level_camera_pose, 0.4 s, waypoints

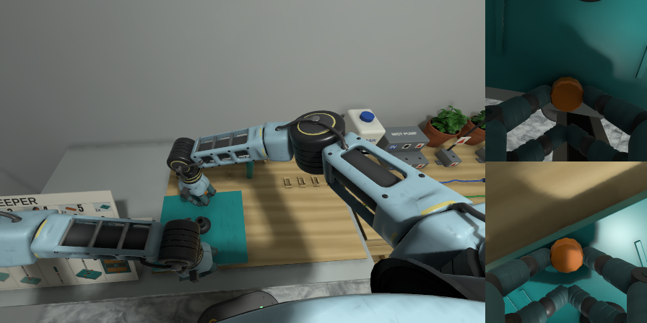R -141 601 311, 0 100 0, 94 0 -34, 21, tips 18 -18 130, 19 19 131, -19 7 127, -19 -4 127. L -112 601 109, 0 100 1, 97 0 25, 21, tips 19 19 130, 19 -18 131, -19 -5 126, -19 5 126. Base. Camera 686, 0 79 61, 100 0 0
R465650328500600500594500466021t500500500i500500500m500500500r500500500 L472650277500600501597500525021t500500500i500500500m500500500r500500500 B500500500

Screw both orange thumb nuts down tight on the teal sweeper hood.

R462650331500600500516500401006t500522490i500465481m500480488r500520487 L467650279500600500570500429007t500477490i500534481m500519489r500481489
